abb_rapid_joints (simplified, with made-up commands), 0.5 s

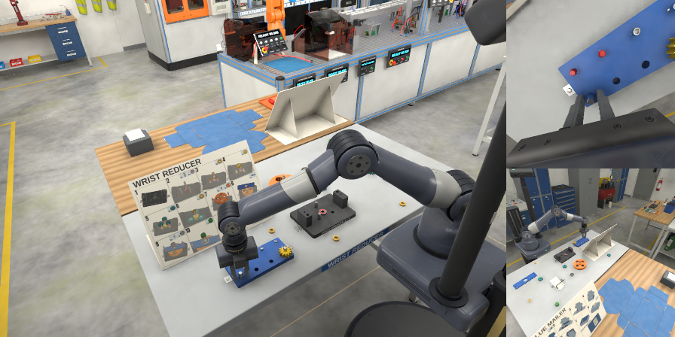R joints -66 65 46 0 69 81, 309 569 33, 0 -1 -100, -25 -97 0, 26. Torso joints 526. Base. Camera -291 805 834, 74 -38 -56, -51 -86 -8
MoveAbsJ [-66.5,64.7,45.9,-0.3,69.5,81.3], v10, fine, tool0;
g_MoveTo 25.7;
Set_torso [526.1];
Set_base [0.0,0.0,0.0];

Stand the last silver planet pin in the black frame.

MoveAbsJ [-66.5,64.8,45.8,-0.3,69.6,81.3], v10, fine, tool0;
g_MoveTo 0.0;
